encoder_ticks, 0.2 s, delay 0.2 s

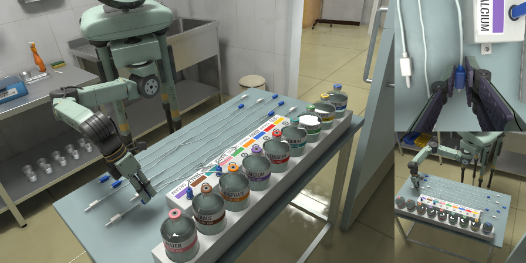R joints 64 101 -85 87 -66 79 -91, 794 -111 69, 18 31 -93, 89 36 29, 14. Torso joints 584. Base. Camera 1464 -99 666, -82 21 -53, 31 94 -12
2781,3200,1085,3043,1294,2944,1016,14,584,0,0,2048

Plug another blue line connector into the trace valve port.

2811,3118,1169,2985,1389,2934,937,0,584,0,0,2048
